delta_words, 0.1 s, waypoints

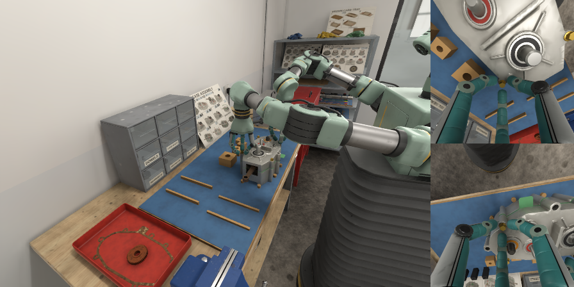R 269 434 822, 0 100 0, -94 0 -34, 21, tips 0 -18 146, 16 10 147, -16 9 147. L 88 434 739, 0 100 0, 77 0 -64, 21, tips 0 19 147, 16 -9 147, -16 -9 147. Base. Camera 567, -3 47 88, 100 6 0

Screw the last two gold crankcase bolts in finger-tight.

R right 0 tipaway 0 close 2t500502500i498498500m502499500 L tipaway 0 close 2t500498500i498501500m502501500 B500500500
